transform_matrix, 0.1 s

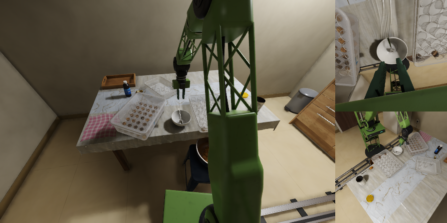R 736 162 197, -21 -5 -98, 24 -97 0, 26. Base. Camera 22 201 762, 71 5 -70, 8 -100 0
matrix: 0.948 0.242 -0.205 0.736 0.236 -0.970 -0.054 0.162 -0.212 0.003 -0.977 0.197; gripper: 0.026
base: 0.000 0.000 0.000

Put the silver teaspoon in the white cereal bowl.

done
